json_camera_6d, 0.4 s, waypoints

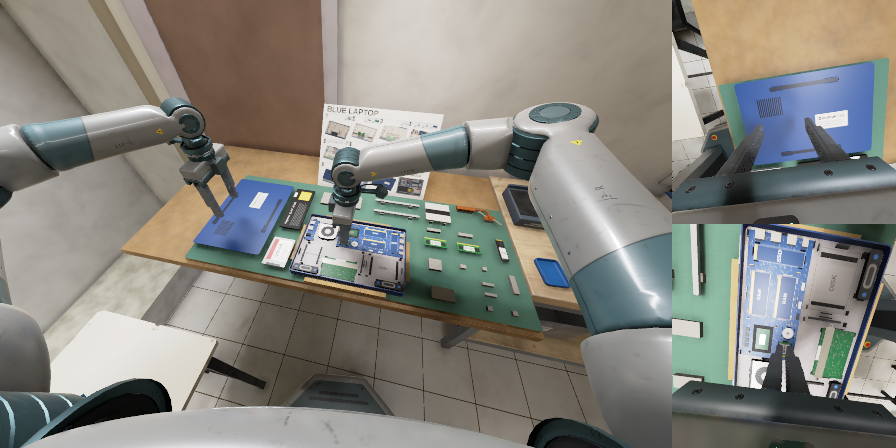R 27 44 693, 0 65 76, -21 74 -64, 6. L -338 -65 691, 0 65 76, 22 -74 64, 76. Base. Camera 601, 0 -65 -76
{"right": {"position": [0.027, 0.044, 0.693], "rotation": [0.977, 0.164, -0.138, -0.214, 0.742, -0.635], "gripper": 0.006}, "left": {"position": [-0.338, -0.065, 0.691], "rotation": [-0.976, -0.167, 0.142, 0.219, -0.738, 0.639], "gripper": 0.076}, "base": [0.000, 0.000, 0.000]}

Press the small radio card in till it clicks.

{"right": {"position": [0.026, 0.047, 0.697], "rotation": [0.977, 0.164, -0.138, -0.214, 0.742, -0.635], "gripper": 0.000}, "left": {"position": [-0.338, -0.065, 0.691], "rotation": [-0.976, -0.167, 0.141, 0.219, -0.738, 0.639], "gripper": 0.076}, "base": [0.000, 0.000, 0.000]}
